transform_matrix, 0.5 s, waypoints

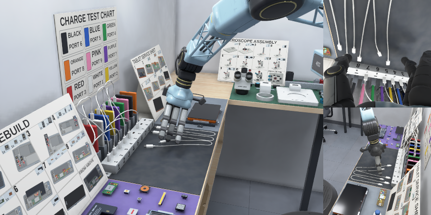R 691 -57 66, 26 1 -96, -3 100 0, 143, tips 0 -85 177, 30 122 159, 0 81 179, -30 125 157. Base. Camera 640 1054 574, 7 -93 -36, -100 -8 1
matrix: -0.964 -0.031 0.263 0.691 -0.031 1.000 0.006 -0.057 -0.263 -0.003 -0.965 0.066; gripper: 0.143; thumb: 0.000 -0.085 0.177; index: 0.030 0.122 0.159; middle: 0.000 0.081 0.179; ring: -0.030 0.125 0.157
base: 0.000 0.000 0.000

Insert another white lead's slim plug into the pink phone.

matrix: -0.970 -0.091 0.226 0.694 -0.088 0.996 0.023 -0.056 -0.227 0.003 -0.974 0.062; gripper: 0.110; thumb: 0.000 -0.071 0.176; index: 0.030 0.125 0.156; middle: 0.000 0.061 0.178
